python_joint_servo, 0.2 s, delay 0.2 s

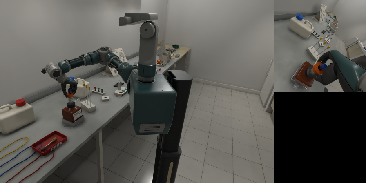R joints 111 59 -116 96 83 -114 153, 479 -388 220, 1 0 -100, -51 -86 0, 35, tips 15 22 124, 23 72 125, 6 72 125, -10 43 56, -22 42 51. Torso joints 708. Base. Camera 179 655 745, -13 -89 -43, -99 11 5
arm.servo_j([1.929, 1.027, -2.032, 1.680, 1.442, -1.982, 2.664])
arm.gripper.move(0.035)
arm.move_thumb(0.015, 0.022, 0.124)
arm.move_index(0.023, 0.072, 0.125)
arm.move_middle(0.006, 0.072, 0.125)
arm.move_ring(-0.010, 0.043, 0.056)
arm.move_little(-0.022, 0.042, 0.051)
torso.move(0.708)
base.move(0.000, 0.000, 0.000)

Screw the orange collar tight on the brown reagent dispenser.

arm.servo_j([1.930, 1.022, -2.033, 1.673, 1.441, -1.987, 2.649])
arm.gripper.move(0.034)
arm.move_thumb(0.015, 0.021, 0.124)
arm.move_index(0.023, 0.073, 0.125)
arm.move_middle(0.006, 0.073, 0.125)
arm.move_ring(-0.011, 0.042, 0.056)
arm.move_little(-0.021, 0.041, 0.052)
